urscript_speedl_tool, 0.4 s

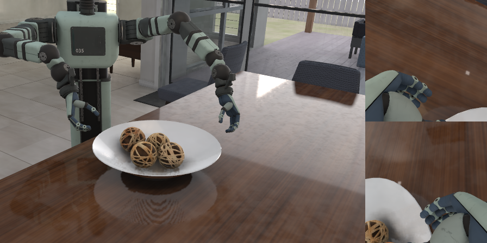R -276 517 1253, 90 41 -16, -43 71 -56, 41, tips 13 12 104, 17 65 105, 4 65 105, -10 66 102. L 184 537 1324, -34 54 -77, -76 -64 -12, 39, tips 13 -13 104, 17 -65 105, 3 -66 105, -11 -66 102. Camera 669, 2 37 93, 100 -5 0

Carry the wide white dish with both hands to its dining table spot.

speedl(in_tool([0.006, 0.056, -0.027, 0.17, 0.29, 0.64]), a=5) # right
rq_move(128) # right
set_thumb([0.000, 0.000, 0.000]) # right
set_index([0.000, 0.000, 0.000]) # right
set_middle([0.000, 0.003, 0.001]) # right
set_ring([0.000, 0.000, 0.000]) # right
speedl(in_tool([-0.012, -0.012, 0.017, 0.00, 0.00, 0.00]), a=5) # left
rq_move(129) # left
set_thumb([0.000, 0.000, 0.000]) # left
set_index([0.000, 0.000, 0.000]) # left
set_middle([0.000, 0.000, 0.000]) # left
set_ring([0.000, 0.000, 0.000]) # left
